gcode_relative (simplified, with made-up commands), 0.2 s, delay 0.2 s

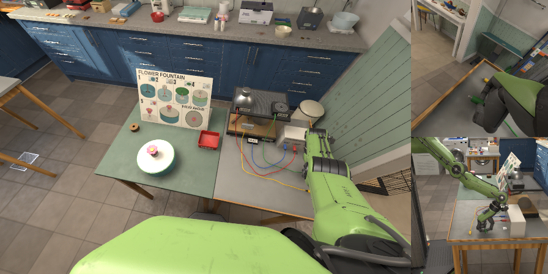R 416 -476 7, 2 -12 -99, -100 -4 -2, 0, tips 18 35 105, 19 57 106, 7 43 71, -10 40 63. Base. Camera 120 6 743, 54 5 -84, 10 -100 0

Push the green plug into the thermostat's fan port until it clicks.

G91 G1 X7.0 Y0.2 Z10.6 A2.9 B-1.0 C9.8 S0.0
M100 (thumb) -0.3 -4.1 2.3
M100 (index) -1.1 3.4 2.4
M100 (middle) 0.1 0.1 -2.8
M100 (ring) 0.0 0.5 -2.8
